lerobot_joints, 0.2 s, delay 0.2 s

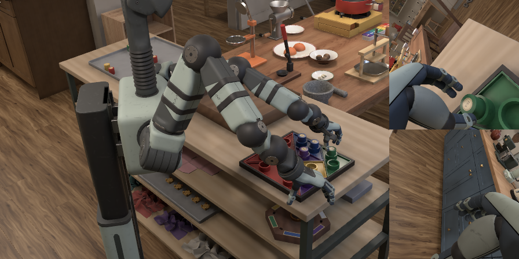R joints 157 -4 -49 126 -42 -5 -22, 434 -360 202, 0 0 -100, 100 0 0, 81, tips 13 -10 103, 18 89 104, 3 90 105, -11 90 102. L joints 108 -21 32 51 61 -12 22, 644 44 68, 8 5 -100, -80 -59 -9, 34, tips 12 -16 105, 20 -62 105, 5 -63 105, -8 -35 47. Torso joints 735. Base. Camera 109 -1292 1039, 5 85 -53, 99 -11 -9
{"right_j1.pos": 157.4, "right_j2.pos": -3.9, "right_j3.pos": -48.5, "right_j4.pos": 125.7, "right_j5.pos": -42.3, "right_j6.pos": -5.3, "right_j7.pos": -22.5, "right_grip.pos": 100, "right_thumb_x.pos": 12.6, "right_thumb_y.pos": -10.4, "right_thumb_z.pos": 103.3, "right_index_x.pos": 17.7, "right_index_y.pos": 89.0, "right_index_z.pos": 104.3, "right_middle_x.pos": 3.3, "right_middle_y.pos": 89.6, "right_middle_z.pos": 105.3, "right_ring_x.pos": -10.5, "right_ring_y.pos": 89.9, "right_ring_z.pos": 102.2, "left_j1.pos": 107.9, "left_j2.pos": -20.9, "left_j3.pos": 31.6, "left_j4.pos": 51.3, "left_j5.pos": 61.2, "left_j6.pos": -11.8, "left_j7.pos": 21.6, "left_grip.pos": 42, "left_thumb_x.pos": 12.0, "left_thumb_y.pos": -15.8, "left_thumb_z.pos": 104.9, "left_index_x.pos": 20.2, "left_index_y.pos": -62.3, "left_index_z.pos": 105.2, "left_middle_x.pos": 5.2, "left_middle_y.pos": -62.8, "left_middle_z.pos": 105.1, "left_ring_x.pos": -8.2, "left_ring_y.pos": -35.1, "left_ring_z.pos": 47.4, "t1.pos": 734.9, "forward.pos": 0.0, "left.pos": 0.0, "turn_left.pos": 0.0}

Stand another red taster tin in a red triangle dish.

{"right_j1.pos": 157.4, "right_j2.pos": -3.9, "right_j3.pos": -48.5, "right_j4.pos": 125.7, "right_j5.pos": -42.2, "right_j6.pos": -5.3, "right_j7.pos": -22.4, "right_grip.pos": 100, "right_thumb_x.pos": 12.5, "right_thumb_y.pos": -10.3, "right_thumb_z.pos": 103.3, "right_index_x.pos": 17.8, "right_index_y.pos": 89.0, "right_index_z.pos": 104.3, "right_middle_x.pos": 3.3, "right_middle_y.pos": 89.6, "right_middle_z.pos": 105.3, "right_ring_x.pos": -10.6, "right_ring_y.pos": 89.9, "right_ring_z.pos": 102.2, "left_j1.pos": 119.2, "left_j2.pos": -7.9, "left_j3.pos": 35.8, "left_j4.pos": 71.1, "left_j5.pos": 60.5, "left_j6.pos": -6.8, "left_j7.pos": 23.3, "left_grip.pos": 62, "left_thumb_x.pos": 12.5, "left_thumb_y.pos": -8.9, "left_thumb_z.pos": 104.8, "left_index_x.pos": 20.1, "left_index_y.pos": -69.5, "left_index_z.pos": 105.1, "left_middle_x.pos": 5.2, "left_middle_y.pos": -70.0, "left_middle_z.pos": 105.1, "left_ring_x.pos": -8.2, "left_ring_y.pos": -33.8, "left_ring_z.pos": 54.7, "t1.pos": 734.9, "forward.pos": 0.2, "left.pos": 0.2, "turn_left.pos": 0.0}
